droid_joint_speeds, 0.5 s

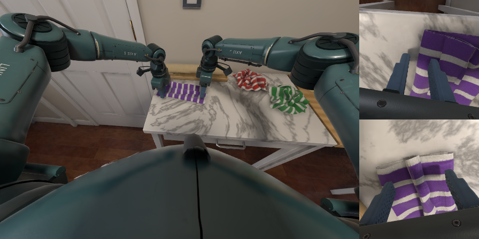R joints 94 8 -112 55 -77 73 -37, 592 -66 890, 5 0 -100, -99 15 -5, 72. L joints 98 21 -121 70 -74 63 -54, 572 140 865, 6 -2 -100, 99 -14 7, 28. Torso joints 382. Base. Head 6 54. Camera 102 7 1300, 58 6 -81, 10 -100 0

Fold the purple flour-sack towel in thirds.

[0.06, 0.07, -0.05, 0.22, -0.01, -0.05, 0.14, 0.48, -0.01, -0.02, 0.01, -0.04, -0.03, -0.04, 0.00, 0.86, -0.001, 0.000, 0.000, 0.000, 0.00, 0.00]
